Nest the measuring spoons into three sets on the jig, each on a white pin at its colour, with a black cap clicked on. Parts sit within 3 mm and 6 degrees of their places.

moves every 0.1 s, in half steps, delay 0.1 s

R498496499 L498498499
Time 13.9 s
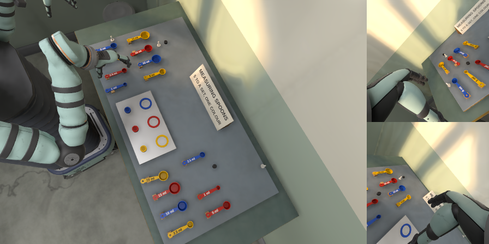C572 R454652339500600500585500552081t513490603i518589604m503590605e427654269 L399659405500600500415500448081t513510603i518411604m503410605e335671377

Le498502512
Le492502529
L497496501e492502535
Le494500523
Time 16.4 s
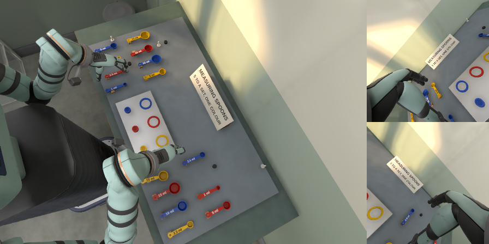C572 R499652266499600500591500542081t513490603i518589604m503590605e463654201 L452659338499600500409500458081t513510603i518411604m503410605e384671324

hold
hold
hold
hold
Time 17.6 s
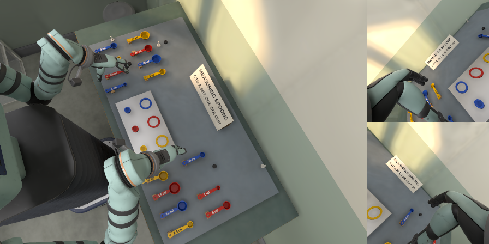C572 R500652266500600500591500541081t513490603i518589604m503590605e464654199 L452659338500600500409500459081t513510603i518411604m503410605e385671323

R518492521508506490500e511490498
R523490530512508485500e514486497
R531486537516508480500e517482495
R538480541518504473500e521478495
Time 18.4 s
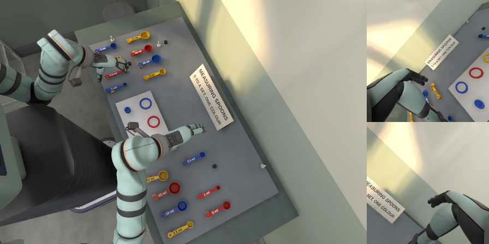C572 R517644283535591522585459533081t513490603i518589604m503590605e472646198 L453659337500600500409500459081t513510603i518411604m503410605e385671323

R530444566513468434500e526462488
R514446569505458432500e526458488
R492456569496448428500e524456487
R470476566484440426500e522456485
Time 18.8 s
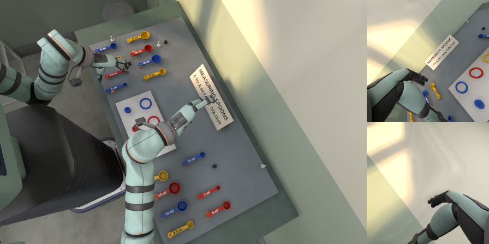C572 R523634296563567538552427544081t513490603i518589604m503590605e478638196 L453659338500600500409500459081t513510603i518411604m503410605e385671323

R452506557473432429500e522454485
R449532541462430435500e521450482
R481514510464438457500e521436478
R523478476467450484500e519422471
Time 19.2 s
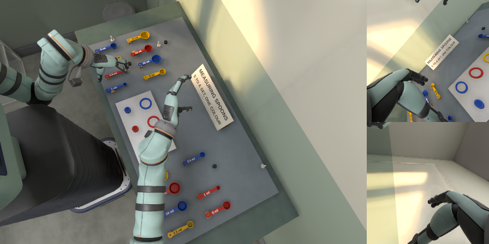C572 R515634310566541564476431568081t513490603i518589604m503590605e483627193 L453659338500600500409500459081t513510603i518411604m503410605e385671322

R550468450460466500500e515416469
R567476426450486510500e508424471
R580478408446504515500e502428471
R588476391445522516500e497430471
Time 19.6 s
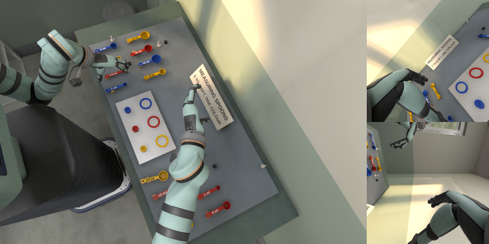C572 R525630300553558562461451578081t513490603i518589604m503590605e486610187 L453659337500600500409500459081t513510603i518411604m503410605e385671323

R586468380450536516500e493436472
R581462374456546516500e493442478
R572456377463552514500e492448482
R558452385472552513500e489454483
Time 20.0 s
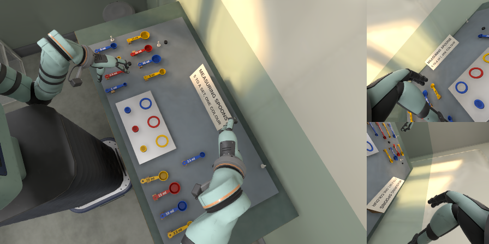C572 R546624269554582518493484598081t513490603i518589604m503590605e484596180 L453659337500600500409500459081t513510603i518411604m503410605e385671323

R543452397480550510500e490464486
R530456415485542505500e491474488
R520466437490534503500e492482493
R510474459495522502500e497488497
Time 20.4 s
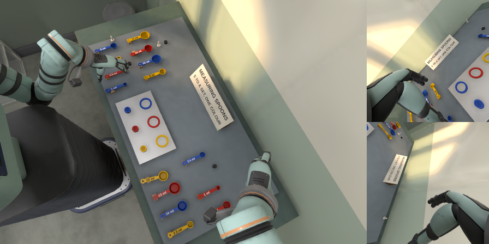C572 R556615246549586488528498596081t513490603i518589604m503590605e482588176 L453659337500600500409500459081t513510603i518411604m503410605e385671322

R502486482497510501500
hold
hold
hold
hold
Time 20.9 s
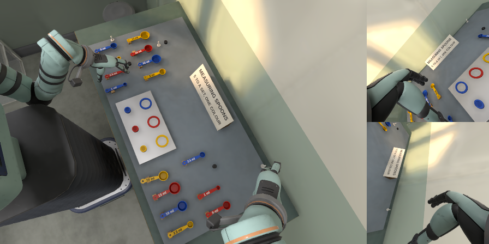C572 R557613242547587483535500594081t513490603i518589604m503590605e481587175 L453659337500600500409500459081t513510603i518411604m503410605e385671322

hold
R493494502
hold
R495494502
hold
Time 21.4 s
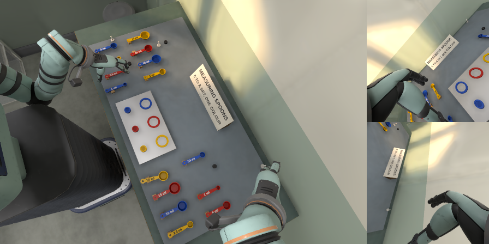C572 R557613242547587483535500594081t513490603i518589604m503590605e481586175 L453659337500600500409500459081t513510603i518411604m503410605e385671322

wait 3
L504496499499500497500
L511496498499500496500
L520494499499500491500
L530492498498500487500
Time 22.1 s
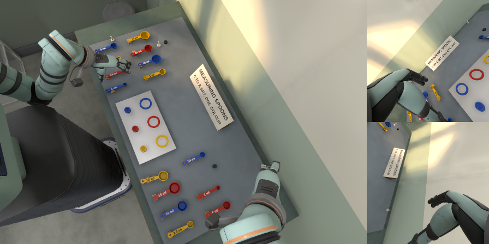C572 R557613242547587483535500594081t513490603i518589604m503590605e481586175 L454659337501600500409501459081t513510603i518411604m503410605e385671324

L541490498497500484500e507494528
L547488498499500480500e508492531
L556484499498500476500
L563482501499500472500
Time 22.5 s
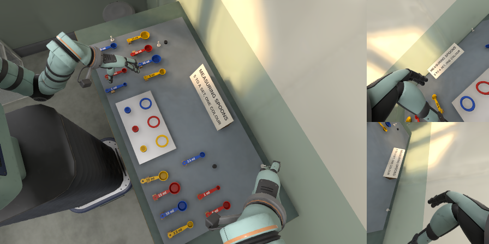C572 R557613242547587483535500594081t513490603i518589604m503590605e481586175 L464657336512599499410511458081t513510603i518411604m503410605e387670330

L571478504501502468500
L575472505502506465500e512482562
L578466509506508460500e511476570
L578460513509510457500e511472570
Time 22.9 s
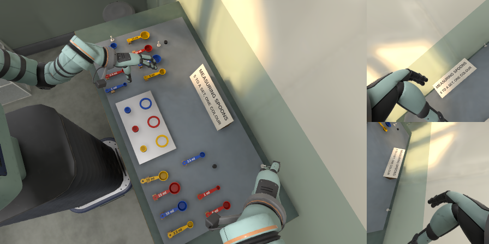C572 R557613242547587483535500594081t513490603i518589604m503590605e481586175 L480653337534594499414531460081t513510603i518411604m503410605e390667341

L576454514512514453500e513466571
L573448516515518452500e512460572
L566444517517524453500e512454572
L557442518521530452500e509450571
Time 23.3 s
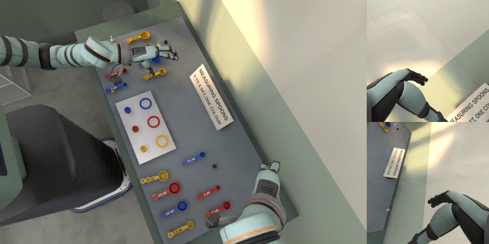C572 R557613242547587483535500594081t513490603i518589604m503590605e481586175 L499643340563578503426561473081t513510603i518411604m503410605e393659356

L545444516525534454500e507444570
L533446516527538459500e505438568
L520450516530542464500e505434563
L507456515532546469500
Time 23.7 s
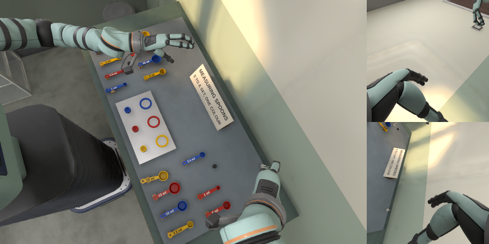C572 R557613242547587483535500594081t513490603i518589604m503590605e481586175 L511631343584554496447584503081t513510603i518411604m503410605e395647371

L495464513533550478500
L484468509535554485500e508420548
L477474505539556493500e514420537
L471484503541556504500e521418529
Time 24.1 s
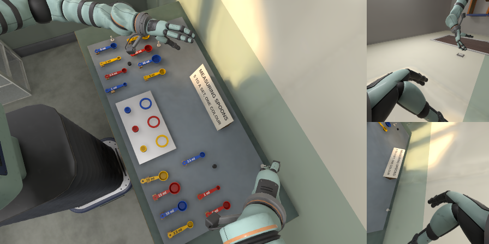C572 R557613242547587483535500594081t513490603i518589604m503590605e481586175 L511622345588541476471587541081t513510603i518411604m503410605e396631383

L468492507541554517500e524416521
L462498516543548528500e526416516
L459500530544538537500e524414511
L458498547543528545500e522420504
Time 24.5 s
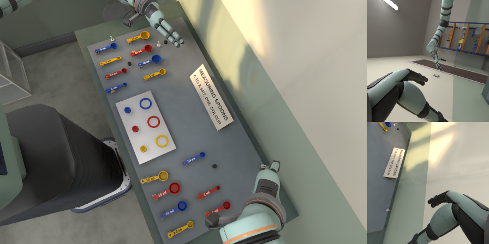C572 R557613242547587483535500594081t513490603i518589604m503590605e481586175 L504622346569560460486566574081t513510603i518411604m503410605e400614388

L456490558542516549500e519424500
L454484564537506550500e513430498
L454478569534498548500e512436496
L456472565529492544500e508444494
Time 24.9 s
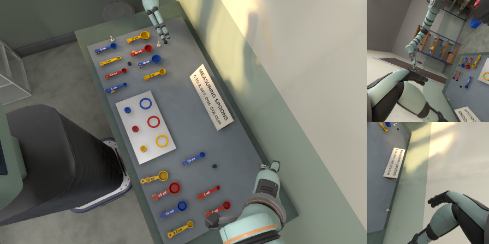C572 R557613242547587483535500594081t513490603i518589604m503590605e481586175 L494622359538589475479535591081t513510603i518411604m503410605e403598390

L458470559524488540500e506452494
L463470550519486535500e505458493
L469470540516488527500e509466493
L475474529512490519500e502476494
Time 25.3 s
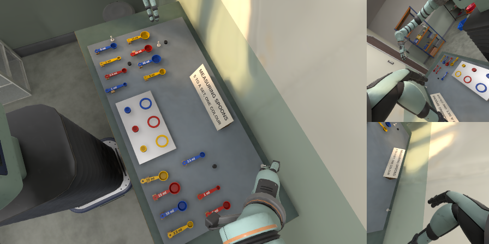C572 R557613242547587483535500594081t513490603i518589604m503590605e481586175 L485617373511599493465510593081t513510603i518411604m503410605e403587389

L481482519508492513500e506484496
L488490509504494508500
hold
L497498501
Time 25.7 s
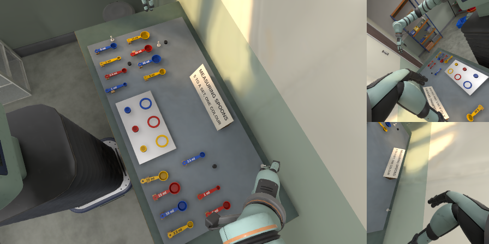C572 R557613242547587483535500594081t513490603i518589604m503590605e481586175 L480613378500600500459501591081t513510603i518411604m503410605e403583389

hold
hold
hold
L496496499
L494494498
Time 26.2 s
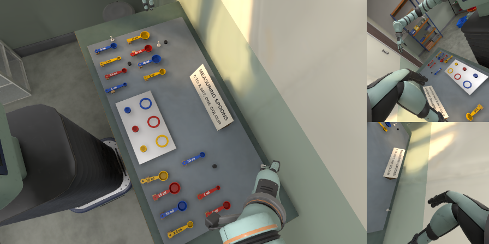C572 R557613242547587483535500594081t513490603i518589604m503590605e481586175 L481613378500600500458500591081t513510603i518411604m503410605e403583389

hold
L494496498
hold
hold
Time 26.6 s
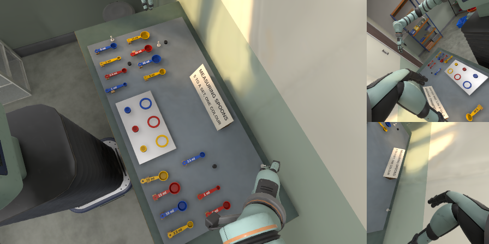C572 R557613242547587483535500594081t513490603i518589604m503590605e481586175 L480613378500600500458500591081t513510603i518411604m503410605e403583389

L498498499
R498500499 L498500499
R498508499e504514506 L498508499e504508499
R498516499e507528505 L498516499e508520501
R498524499e509536503 L498526499e508530503
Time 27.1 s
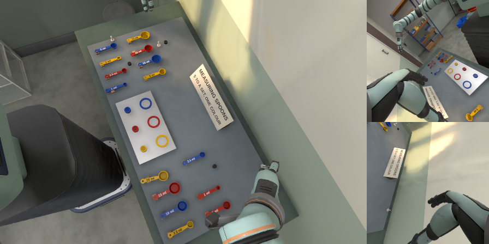C572 R557614242547587483535500594081t513490603i518589604m503590605e481587175 L480614378500600500459500591081t513510603i518411604m503410605e403584389

R497532501499500502500e509544503 L498532499e506536506
R497538501e509552503 L497538501500500500500e504546508
R500544500e508554501 L498546499e506550508
R498548499e507552498 L498548499e506546508
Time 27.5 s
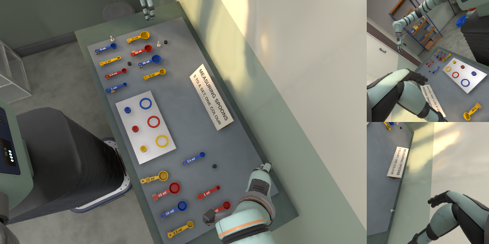C572 R557623242546587483535500594081t513490603i518589604m503590605e482597175 L480623378500600500459500591081t513510603i518411604m503410605e403592390

R496544499e508548501 L496542499499500502500e506544508
R496540499e508548501 L496540499e506546508
R498538499e510548501 L498540499e506546508
R500538500e510548501 L497538501e505546510
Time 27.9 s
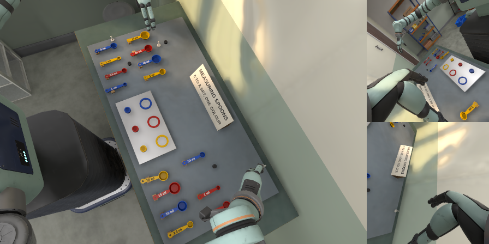C572 R557634242546587483535500594081t513490603i518589604m503590605e483608174 L480634378499600499459500591081t513510603i518411604m503410605e403602393

R497544501e510552501 L498542499e505550510
R498540499e510548501 L498540499e505548510
R498538499e510546501 L498540499e505546510
R496536499e510546501 L496538499e507548511
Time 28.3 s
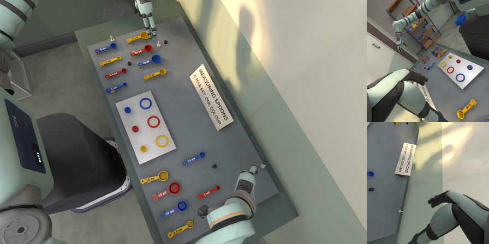C572 R558644243546587482535500594081t513490603i518589604m503590605e485618173 L481644378499600500459500591081t513510603i518411604m503410605e403613395

R498538499e510546501 L498538499e507548511
R498542499499500502500e512548502 L498540499e507550511
R498542499e512552502 L498542499e507552511
R498536499e511546500 L498538499e507548511
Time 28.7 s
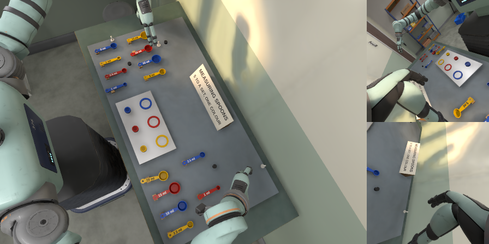C572 R557653243546587482535501594081t513490603i518589604m503590605e486629172 L481652378499600500459500591081t513510603i518411604m503410605e403623398

R498538499e509546499 L496538499e507550511
R496536499e511546500 L496536499e509550510
R498532499e510542501 L497532501e509546510
R498534499e510544501 L498534499e509546510
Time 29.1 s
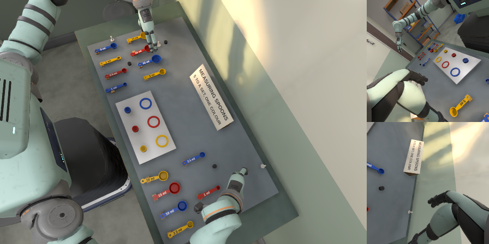C572 R558663243546587482535501594081t513490603i518589604m503590605e487638171 L481662378499600500459500591081t513510603i518411604m503410605e403634401

R498536499e509544499 L498536499e509548510
R496536499e508544501 L496536499e507548511
R496532499e508542501 L496534499e509548510
R498528499e510538501 L496528499e510542508
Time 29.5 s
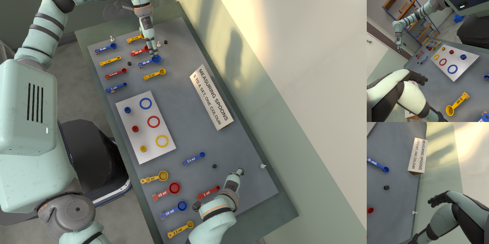C572 R557671243545587482535501594081t513490603i518589604m503590605e489647171 L481671378499600500458500591081t513510603i518411604m503410605e404644403

R498526499e508534501 L496526499e510538508
R496530499e508538501 L496530499e509544510
R496534499e506542500 L498534499e511552510
R496530499501500498500e506542500 L498532499e511554510
